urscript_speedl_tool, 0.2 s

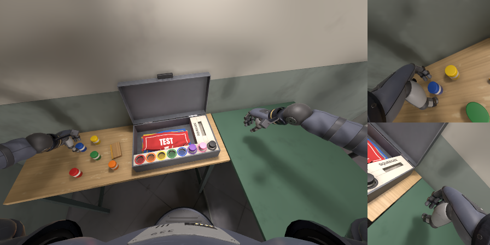R 318 528 386, 0 100 0, -36 0 93, 20, tips 15 29 124, 21 65 125, 4 64 125, -13 65 121, -28 66 109. L -546 618 339, 0 100 0, 44 0 -90, 54, tips 15 -12 125, 24 -81 125, 6 -82 126, -10 -41 66, -21 -39 59. Base. Head 0 52. Camera 676, 0 79 62, 100 0 0

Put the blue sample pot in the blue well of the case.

speedl(in_tool([0.000, 0.000, 0.000, 0.00, 0.00, 0.00]), a=5) # right
rq_move(200) # right
set_thumb([0.000, 0.000, 0.000]) # right
set_index([0.000, 0.000, 0.000]) # right
set_middle([0.000, 0.000, 0.000]) # right
set_ring([0.000, 0.000, 0.000]) # right
set_little([0.000, 0.000, 0.000]) # right
speedl(in_tool([0.003, 0.003, 0.051, 0.00, 0.00, 0.00]), a=5) # left
rq_move(111) # left
set_thumb([0.000, 0.000, 0.000]) # left
set_index([0.000, 0.000, 0.000]) # left
set_middle([0.000, 0.000, 0.000]) # left
set_ring([0.000, 0.000, 0.000]) # left
set_little([0.000, 0.000, 0.000]) # left
set_base([0.000, 0.000, 0.00])
set_head([0.00, 0.00])
